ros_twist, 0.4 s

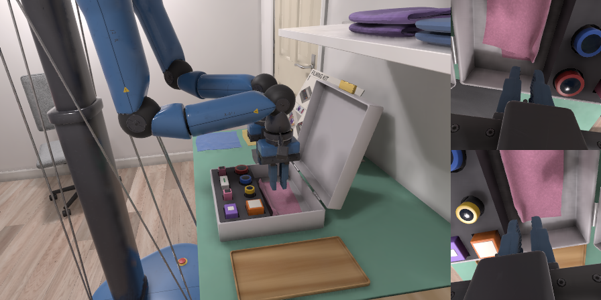R 419 -235 102, 0 -1 -100, 100 0 0, 16. L 418 -87 100, 0 0 -100, -100 0 0, 16. Base. Camera 228 -870 517, 8 90 -43, 99 -12 -6

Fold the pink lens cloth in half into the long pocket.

right_twist: {linear: {x: 0.000, y: 0.000, z: 0.000}, angular: {x: 0.00, y: 0.00, z: 0.00}}
right_gripper: {position: 0.016}
left_twist: {linear: {x: 0.011, y: -0.006, z: -0.037}, angular: {x: 0.00, y: 0.00, z: 0.00}}
left_gripper: {position: 0.000}
cmd_vel: {linear: {x: 0.000, y: 0.000}, angular: {z: 0.000}}
